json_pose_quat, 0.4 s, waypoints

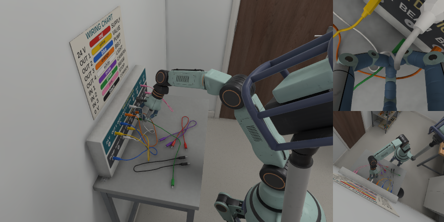R 616 -21 78, 33 36 -87, 44 -87 -19, 0, tips 0 -6 134, 9 4 131, -3 7 135. Base. Camera 131 664 829, 35 -68 -64, -89 -45 -2
{"arm": {"position": [0.616, -0.021, 0.078], "rotation": [0.146, -0.946, -0.204, -0.205], "gripper": 0.000, "thumb": [0.000, -0.006, 0.134], "index": [0.009, 0.004, 0.131], "middle": [-0.003, 0.007, 0.135]}, "base": [0.000, 0.000, 0.000]}

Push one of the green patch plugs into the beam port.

{"arm": {"position": [0.614, -0.010, 0.078], "rotation": [0.146, -0.946, -0.203, -0.207], "thumb": [0.000, 0.000, 0.130], "index": [0.007, 0.004, 0.130], "middle": [0.002, -0.001, 0.129]}}
